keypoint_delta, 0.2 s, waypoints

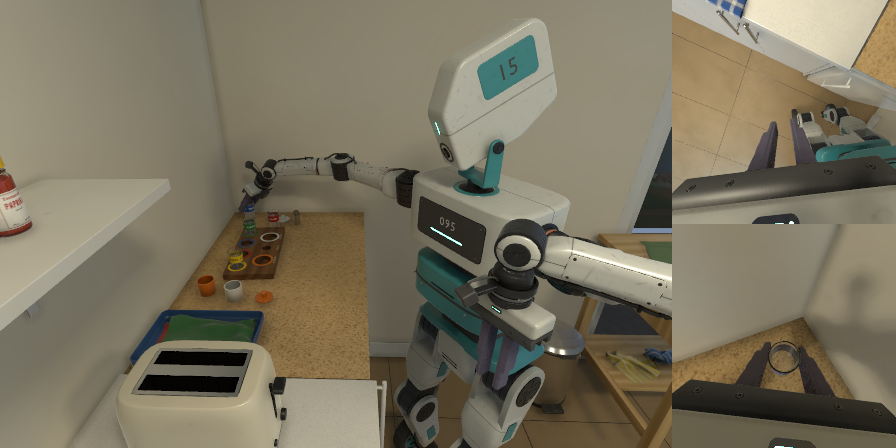R -402 647 1464, -54 76 37, 57 1 82, 49. L 257 532 461, 0 100 0, -49 0 87, 24. Base. Camera 729, -1 45 89, 100 3 0

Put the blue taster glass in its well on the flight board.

R500467499502500504497500496 L500500500 B500500500
